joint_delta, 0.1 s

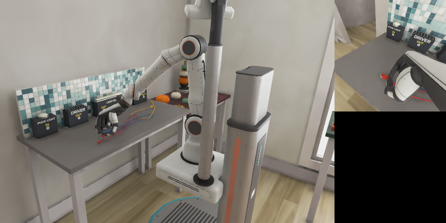R joints -8 3 130 51 30 -53, 523 200 33, -17 38 -91, 97 22 -8, 0, tips 25 53 155, 26 76 157, 10 64 90, -14 60 81, -31 59 73. Torso joints 327. Base. Camera -439 947 615, 55 -76 -35, -80 -60 2

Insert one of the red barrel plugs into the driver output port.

R486533431303495752500t500506498i501494497m500500499r500501500l501500499 B500500500
